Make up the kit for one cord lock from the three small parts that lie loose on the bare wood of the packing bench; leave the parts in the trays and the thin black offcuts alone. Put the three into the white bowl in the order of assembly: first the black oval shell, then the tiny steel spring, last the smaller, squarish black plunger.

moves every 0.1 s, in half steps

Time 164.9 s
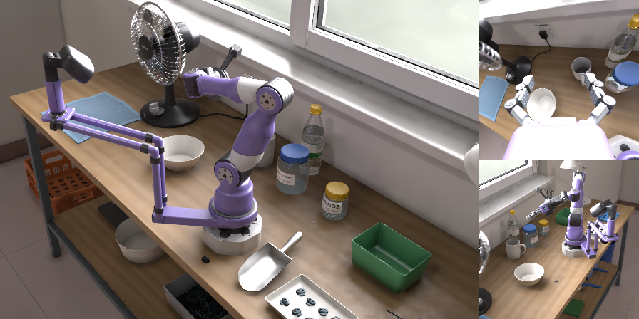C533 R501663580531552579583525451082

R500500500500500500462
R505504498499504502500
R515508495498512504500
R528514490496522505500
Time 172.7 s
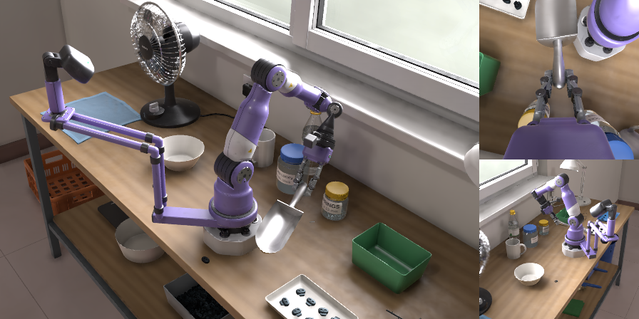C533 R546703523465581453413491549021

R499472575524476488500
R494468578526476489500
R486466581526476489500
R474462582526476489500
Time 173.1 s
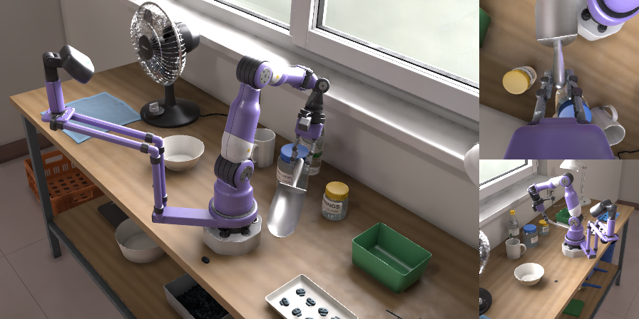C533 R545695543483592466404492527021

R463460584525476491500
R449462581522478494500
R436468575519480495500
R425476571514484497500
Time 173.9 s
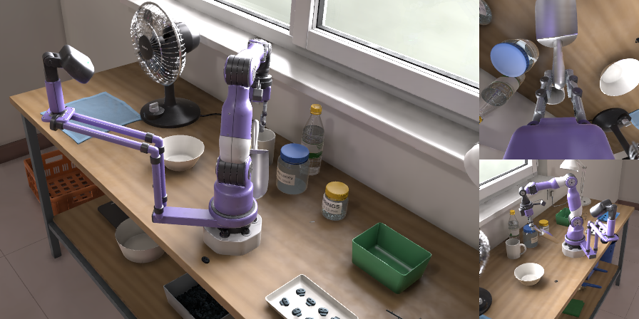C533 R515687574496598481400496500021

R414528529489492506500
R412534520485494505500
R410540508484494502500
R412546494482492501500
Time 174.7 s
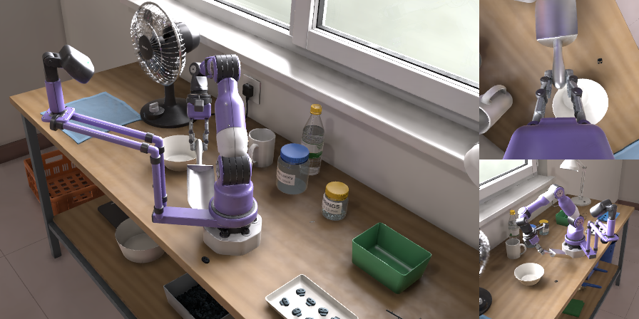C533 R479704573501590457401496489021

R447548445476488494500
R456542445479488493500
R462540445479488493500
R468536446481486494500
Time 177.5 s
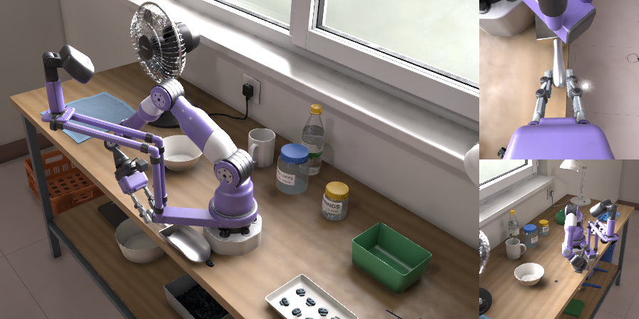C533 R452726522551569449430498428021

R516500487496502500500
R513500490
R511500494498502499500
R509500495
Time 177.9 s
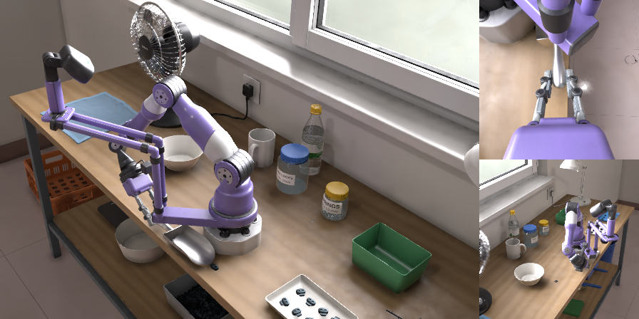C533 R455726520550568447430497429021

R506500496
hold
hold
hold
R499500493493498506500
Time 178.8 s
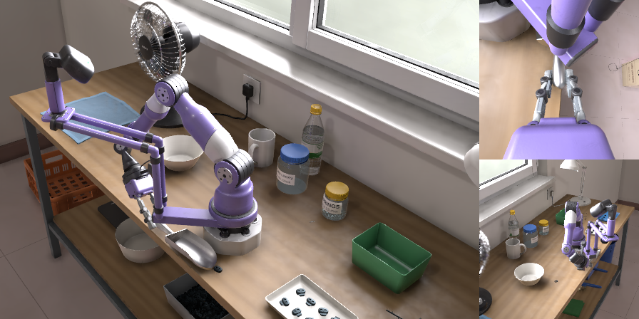C533 R455726516545567441434481428021

R504500480474492522500
R505500478477492519500
R503498477478492517500
R501498481482492512500
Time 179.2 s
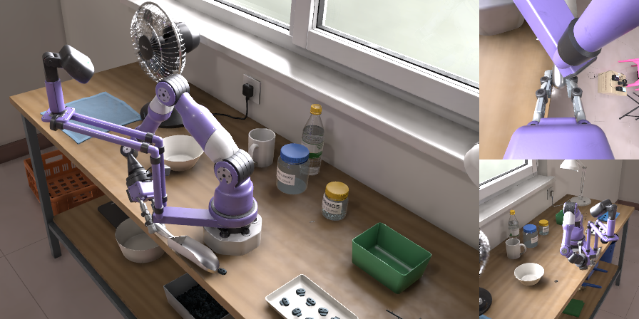C533 R456726511538561431444456430021

R500500485488494508500
R501500487491496505500
R501500492494498504500
R502500496497498503500
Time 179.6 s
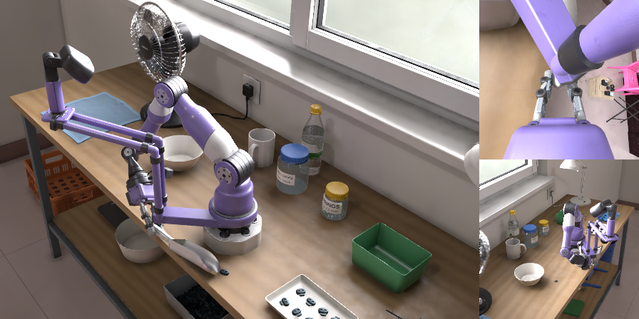C533 R456726508538558428449448431021

hold
hold
R500500506502504496500
R501502513503508493500
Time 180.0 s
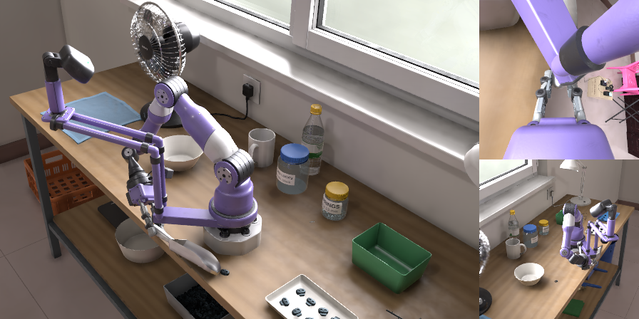C533 R456726508538558428449448431021

R502502520505514487500
R504504528507518483500
R507504535508522480500
R508504542509526478500
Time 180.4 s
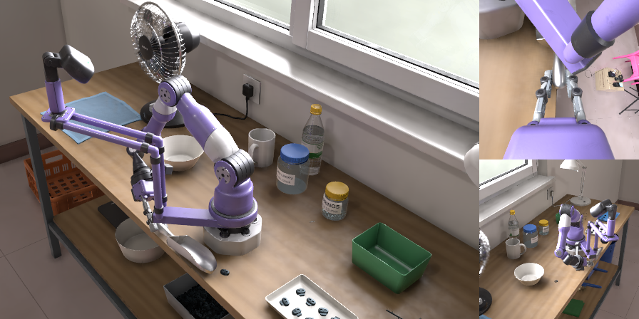C533 R457726514534557426434458437021

R509504545509528478500
R510504548511528479500
R513502553510528480500
R516500556511530483500
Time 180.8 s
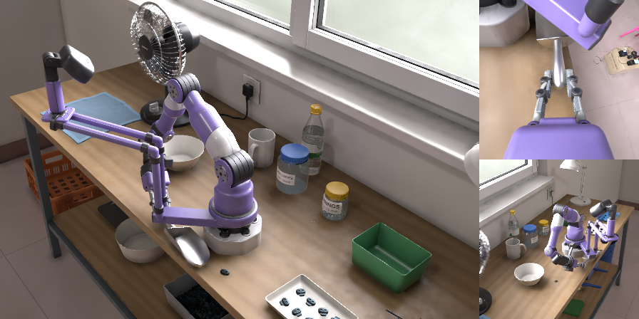C533 R459727524528558423418473450021

R517498559511532485500
R518494560510532487500
R521494559512530488500
R521494559511528489500
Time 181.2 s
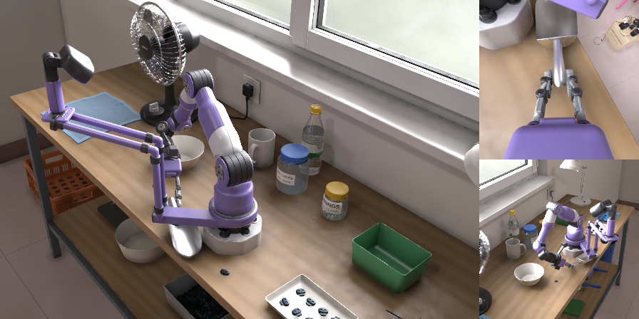C533 R463726537515562423406485470021

R523496555510526491500
R523498553509524493500
R517500542509518495500
R511502531506512496500
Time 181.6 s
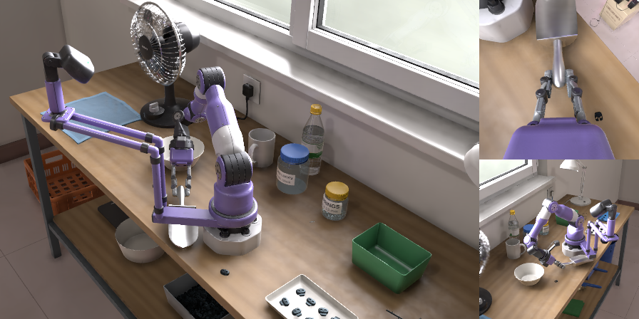C533 R468726549504567426401492488021

R506502522503508497500
R505504513503506497513
R502502505
R499500502
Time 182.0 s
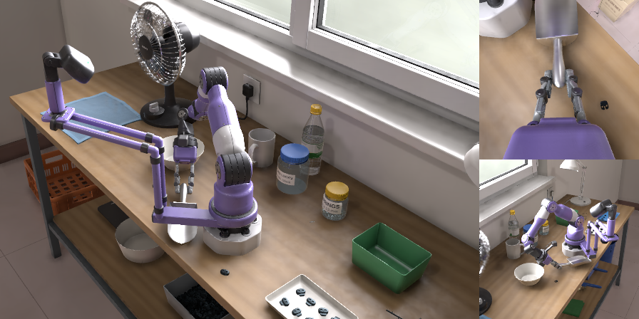C533 R469726553501569428400495494022

hold
hold
hold
hold
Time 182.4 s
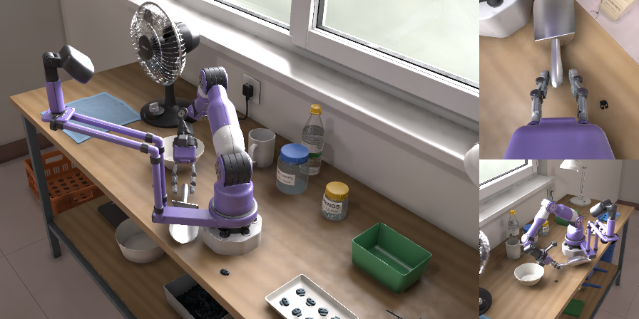C533 R469726553501569428400495494034

hold
hold
hold
hold
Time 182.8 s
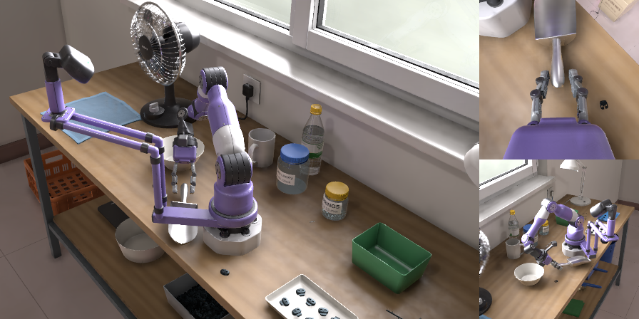C533 R469726553501569428400495494034

hold
R502500490499500513500
R502500479498500525500
R503498473500500530500
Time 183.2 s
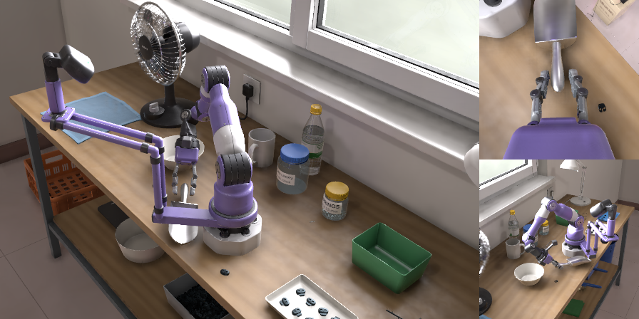C533 R470726551496569428401488494034

R504498469499500534500
R503498471498500532500
R502498475498500525500
R502500486498500514500
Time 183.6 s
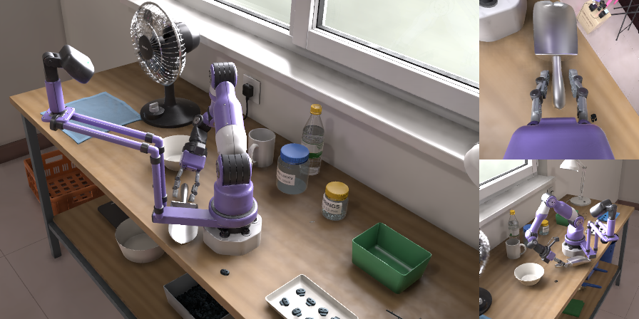C533 R470726545480565427406465494034

hold
hold
R500500500500500500466
hold
hold
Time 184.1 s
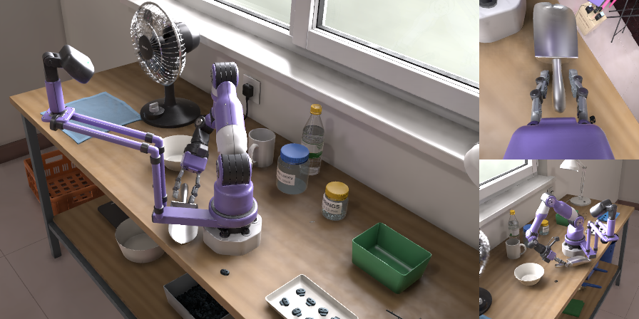C533 R470726544477564427408461495032

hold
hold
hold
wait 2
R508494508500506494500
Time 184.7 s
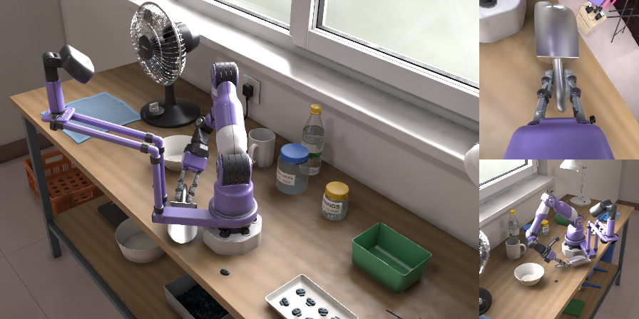C533 R471726544477564427408461495018

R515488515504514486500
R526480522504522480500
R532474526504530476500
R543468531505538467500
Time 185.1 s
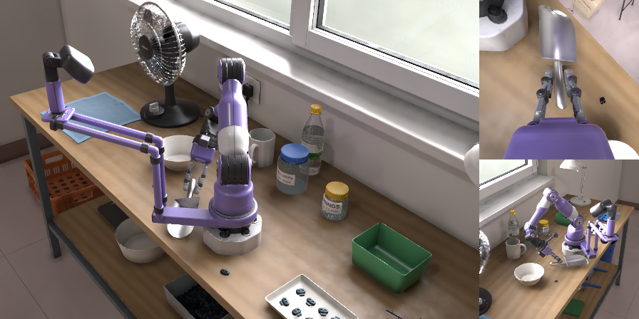C533 R477721549474571434404477513019

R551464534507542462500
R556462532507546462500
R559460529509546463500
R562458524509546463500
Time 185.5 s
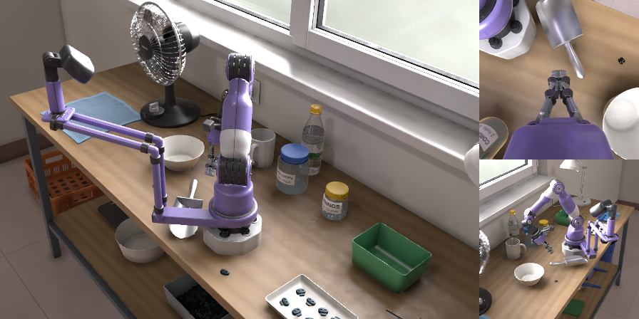C533 R490712556475582449411502546000

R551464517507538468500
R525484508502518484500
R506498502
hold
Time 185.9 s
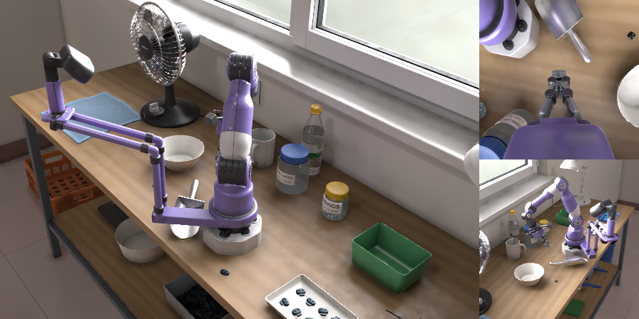C533 R495709558478586453418510557000

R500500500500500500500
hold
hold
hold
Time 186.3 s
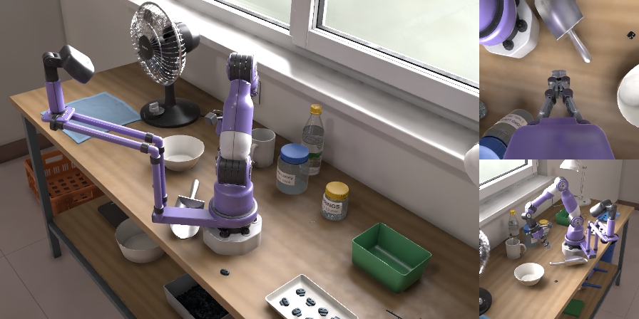C533 R495709558477586453418510557000

R494504498498494506534
R488510493497488512500
R480514490495480517500
R475516487493474521500
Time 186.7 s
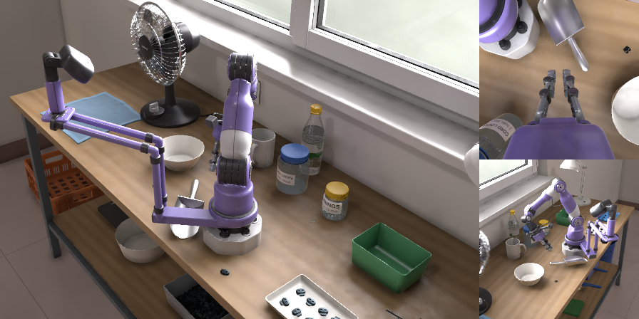C533 R492711556475582449413504549012

R475518487494474526500
R476518486494474526500
R474518485494474526500
R474518485494474526500
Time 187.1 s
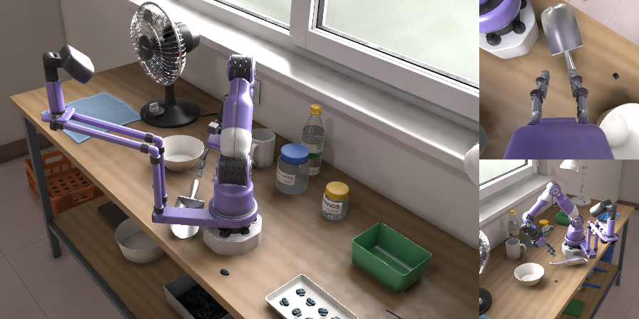C533 R485715553472573438405487528034

R476518486494474526500
R476518486494476526500
R479518487493480521500
R485514489496484516500
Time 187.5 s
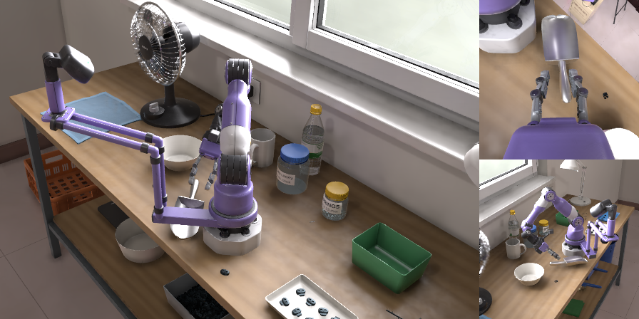C533 R481719550471565429405471512034

R492510494498490510500
R496506498500494506500
R498502499
hold
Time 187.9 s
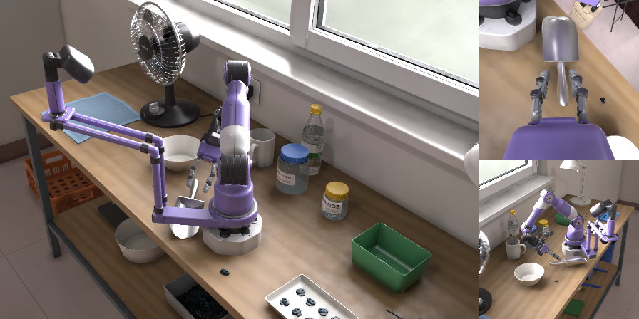C533 R480721549472563428406468508034

hold
R496504498500498500497
R492510499500496500500
R489516500500496500500
R489520500500496500500
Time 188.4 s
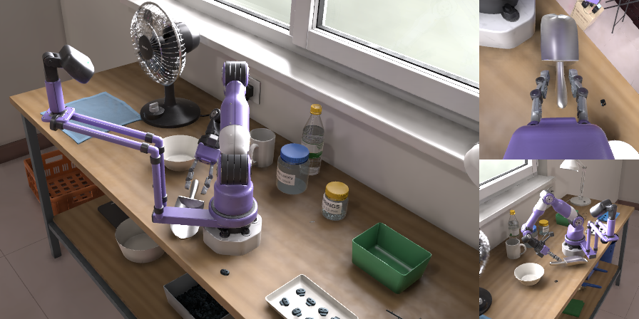C533 R478723549473563427406467506034

R490522498
R491520501
R493516501
R496510500
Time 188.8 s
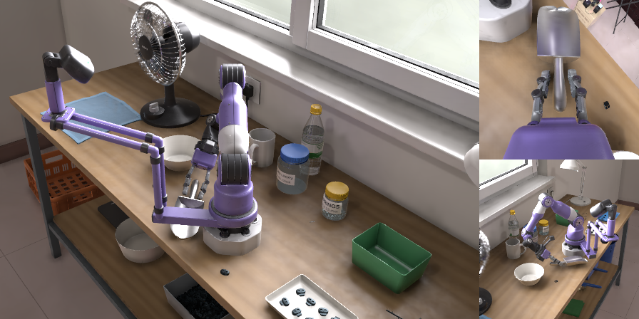C533 R476727549474563427406467505031

hold
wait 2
R500500500500500500469
hold
hold
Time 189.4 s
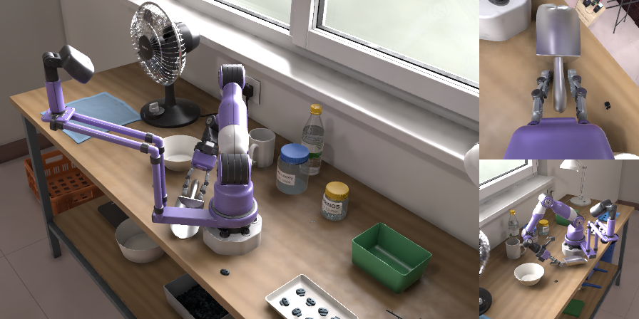C533 R476727549474563427406467505031

hold
hold
hold
hold
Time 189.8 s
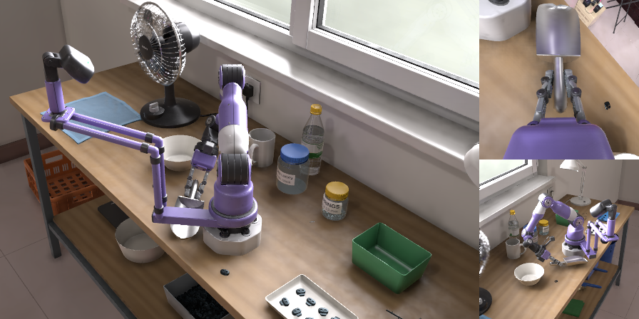C533 R476727549474563427406467505019

hold
R503496503502504496500
R506492507501508492500
R509486510502512490500
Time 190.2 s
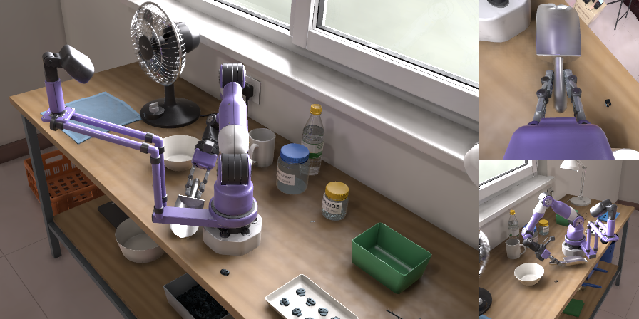C533 R477727549474565428405470508019

R512480514504516486500
R518474518503522482500
R525470519505526478500
R529468519506528476500
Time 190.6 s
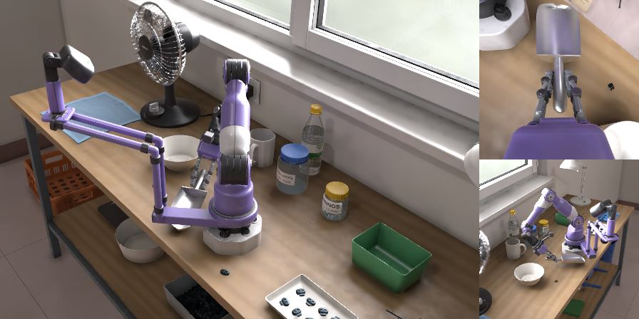C533 R481721553472571436404482523019

R534468518504528476500
R536468517504526476500
R539468516506526476500
R542470513506526476500
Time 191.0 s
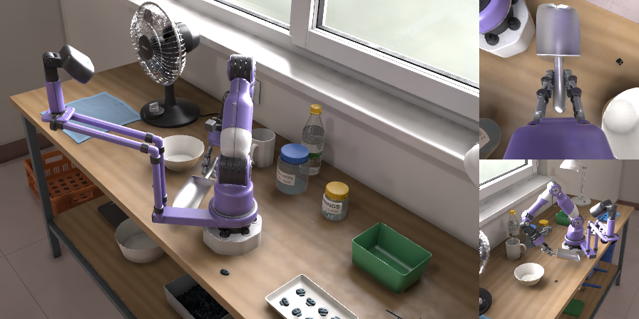C533 R489714557472579445409498542019

R545472512504528476500
R545474512504528476500
R547474511504526476500
R549474507506526476500
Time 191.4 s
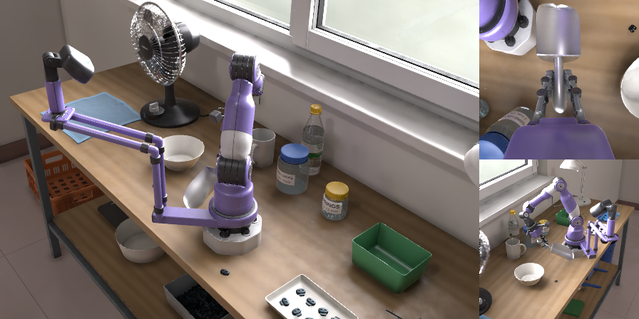C533 R499708560477586454422512561019

R550474506506528476500
R550474504504528476500
R551474502504528476500
R553474498503528477500
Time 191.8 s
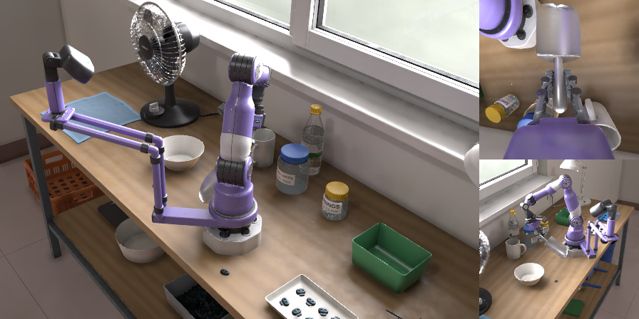C533 R510702561483591462440521577019

R552474496504528480500
R551474491504530480500
R552474485502530479500
R550476480502530479500
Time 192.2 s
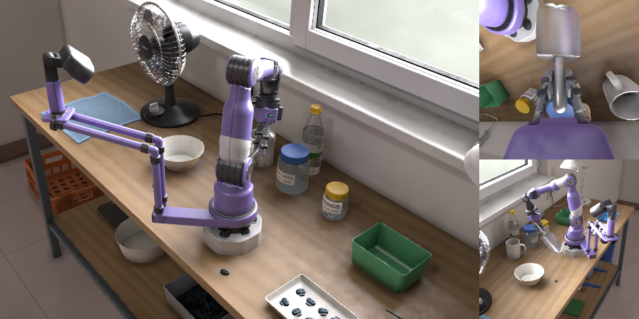C533 R522696559489594468464526590019

R549476477502530479500
R548480472501530481500
R548482468499528482500
R546484463497528481500
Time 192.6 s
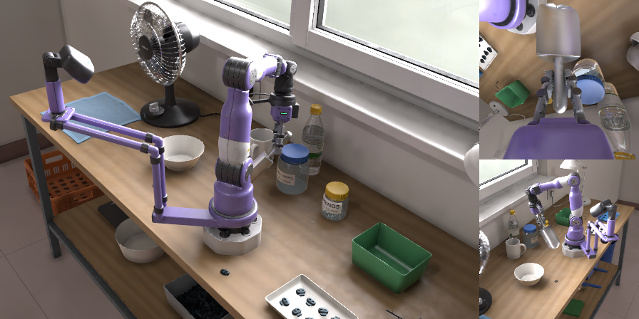C533 R533691552495596472489527596019

R547486459496528479500
R550492454492528477500
R548496448488528478500
R542498442485526479500
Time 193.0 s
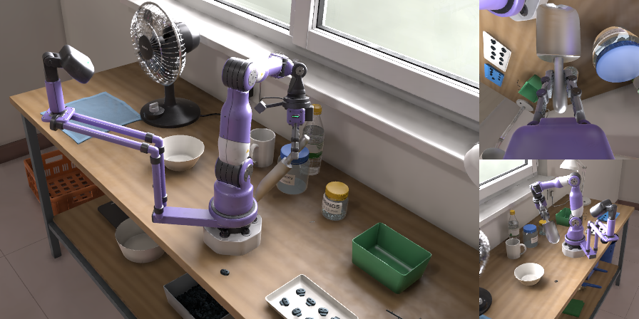C533 R543689542504595468515531594019

R537500437481526479500
R528500434477524482500
R518502430476524486500
R508504428475526487500
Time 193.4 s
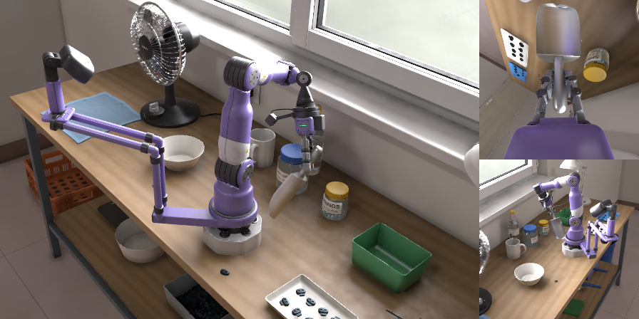C533 R550689528509588454538540584019

R500504428473526487500
R492504430472524488500
R485504431473524491500
R480506433473526493500
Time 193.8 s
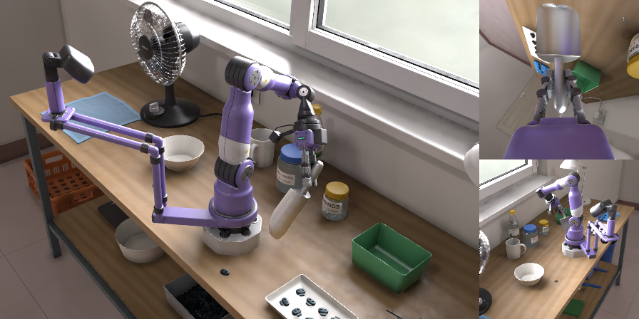C533 R548690512505577437557550566019

R477506436473526493500
R474506442474526494500
R473506445474528494500
R471506451475528492500
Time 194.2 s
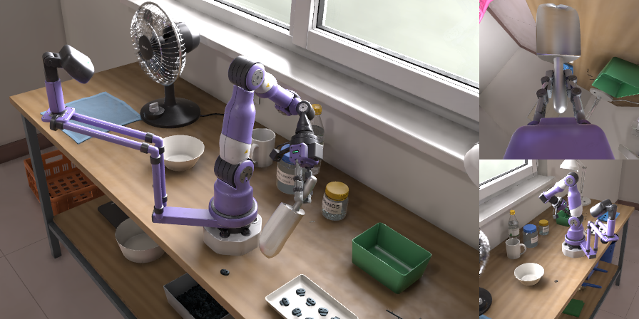C533 R544691500496566425570556545019

R468506456475528492500
R468504463477528493500
R470504468477528493500
R470504474478528491500
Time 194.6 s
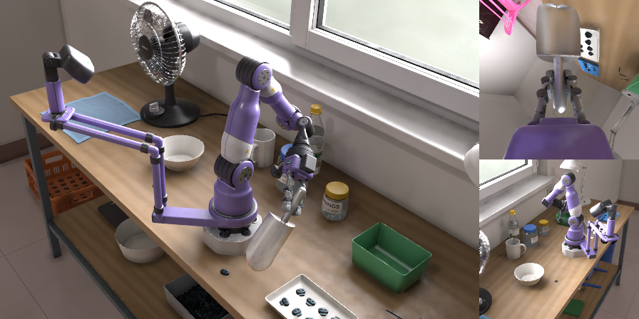C533 R537692491482552417581556518019

R469502481480528490500
R471502486480530490500
R472502488480530490500
R473502491481528488500
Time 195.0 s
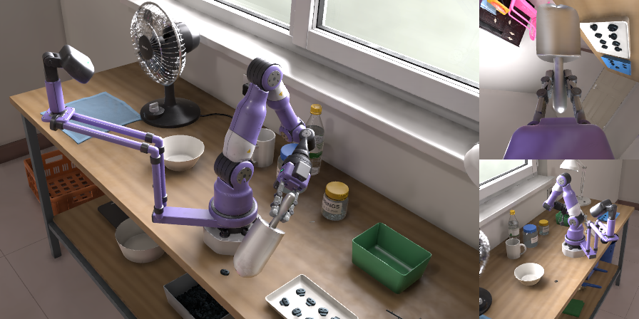C533 R529693486465540415586549487019

R474502494481528488500
R475500498481530488500
R476500501481530488500
R480502502481528488500
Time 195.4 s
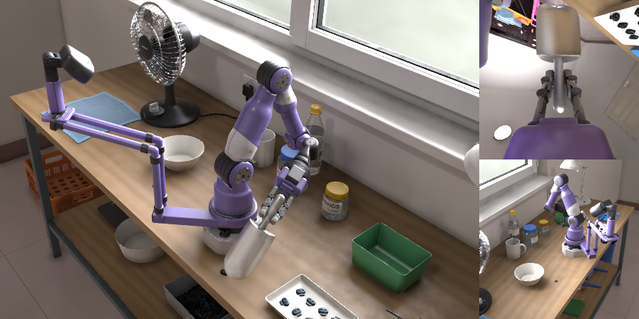C533 R524693485452533419585539465019

R481504505481528488500
R480504507481530488500
R482504508483530489500
R486504507485526489500
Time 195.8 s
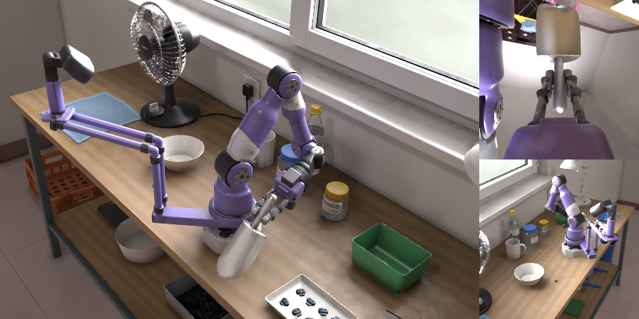C533 R519694487435527429576522439019

R489504506487522490500
R493504506490516492500
R493502506492512494500
R496502505494508498500
